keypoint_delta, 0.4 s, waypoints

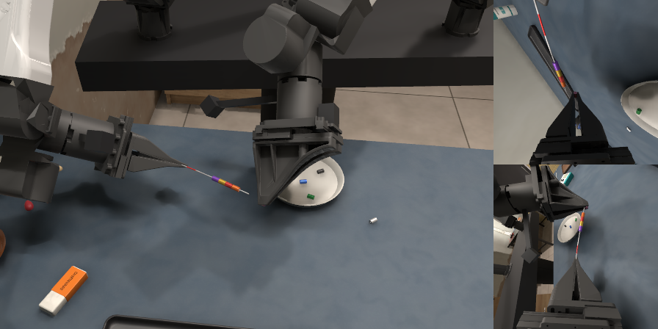R -90 454 467, 85 49 18, -27 71 -65, 0. L 25 456 411, -3 62 -79, 41 73 55, 5. Camera 525, 0 70 72, 100 -1 0

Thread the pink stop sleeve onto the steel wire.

R501499500500500499500501499 L490491505495486488503491495
